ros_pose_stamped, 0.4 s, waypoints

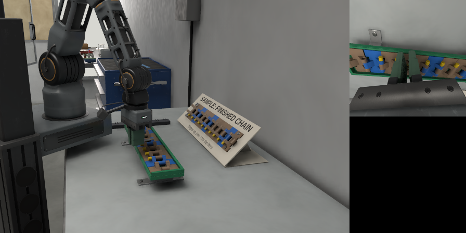R 89 -319 99, 0 1 -100, 28 96 1, 8. Base. Camera -567 -982 459, 75 59 -29, 62 -78 2
pose: {position: {x: 0.0886, y: -0.3191, z: 0.0990}, orientation: {x: 0.140, y: 0.990, z: 0.003, w: 0.001}}
gripper: {position: 0.0084}
base: {forward: 0.0000, left: 0.0000, turn_left: 0.000}

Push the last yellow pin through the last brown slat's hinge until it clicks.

pose: {position: {x: 0.0015, y: -0.3736, z: 0.0753}, orientation: {x: 0.288, y: 0.958, z: 0.003, w: -0.001}}
gripper: {position: 0.0000}
